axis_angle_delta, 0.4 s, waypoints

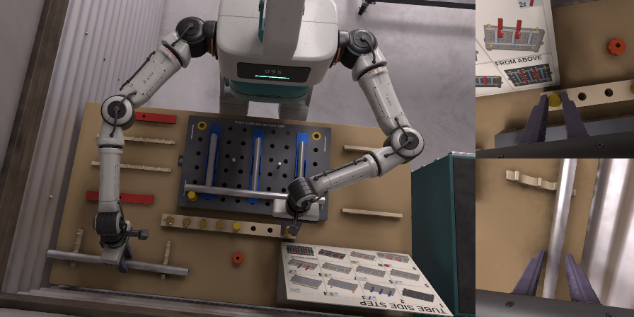R 712 -415 856, 42 -2 -91, 91 -5 42, 39. L 571 96 885, 34 0 -94, -1 -100 0, 24. Base. Camera 649 -53 2110, -24 -3 -97, -8 100 -1

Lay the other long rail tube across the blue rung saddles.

right position: 0.4 -0.1 -0.7; rotation: 0.09 -0.87 -0.48 0.1; gripper: 0.0
left position: 0.0 0.0 0.1; gripper: 0.0
base: 0.0 0.0 0.0
